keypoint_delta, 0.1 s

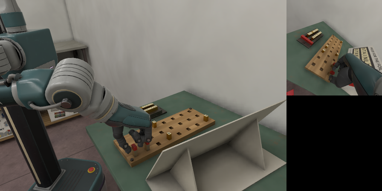R -49 306 367, 1 100 0, 86 -1 51, 8, tips 15 30 124, 15 64 126, 7 44 74, -10 40 66, -21 39 59. Camera 353, -4 43 90, 100 9 0

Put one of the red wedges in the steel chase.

R500500500505500503496500497t500505500i500495500m500500500r500501499l500500500
